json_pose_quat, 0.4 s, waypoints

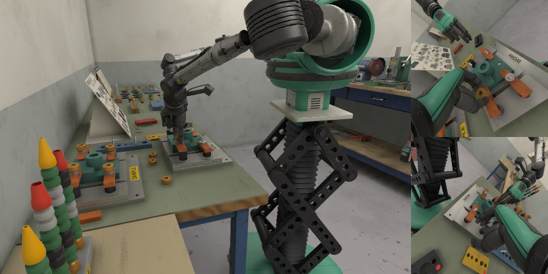R 442 -180 130, -1 1 -100, -35 94 1, 37, tips 15 21 124, 23 73 126, 6 73 125, -10 40 66, -22 39 60. L 439 77 97, 1 0 -100, -16 99 0, 20, tips 20 -28 124, 23 -64 125, 6 -62 125, -10 -42 56, -22 -41 51. Base. Camera 389 890 381, -5 -94 -33, -100 5 -1
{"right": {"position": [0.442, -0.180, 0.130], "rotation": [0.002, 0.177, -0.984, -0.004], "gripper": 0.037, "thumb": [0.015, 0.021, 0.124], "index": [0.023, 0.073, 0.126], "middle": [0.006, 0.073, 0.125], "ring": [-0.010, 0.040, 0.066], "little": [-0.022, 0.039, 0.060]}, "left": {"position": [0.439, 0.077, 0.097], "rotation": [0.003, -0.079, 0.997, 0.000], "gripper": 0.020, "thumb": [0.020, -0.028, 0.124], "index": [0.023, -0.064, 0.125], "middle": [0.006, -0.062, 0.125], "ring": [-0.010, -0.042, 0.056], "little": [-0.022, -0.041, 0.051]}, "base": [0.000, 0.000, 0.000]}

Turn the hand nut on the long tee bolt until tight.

{"right": {"position": [0.441, -0.180, 0.130], "gripper": 0.038, "little": [-0.021, 0.040, 0.059]}, "left": {"position": [0.437, 0.076, 0.098], "rotation": [-0.001, -0.014, 1.000, 0.003], "gripper": 0.005, "thumb": [0.012, -0.062, 0.110], "index": [0.022, -0.048, 0.119], "middle": [0.006, -0.048, 0.118], "ring": [-0.011, -0.043, 0.056], "little": [-0.021, -0.041, 0.051]}}
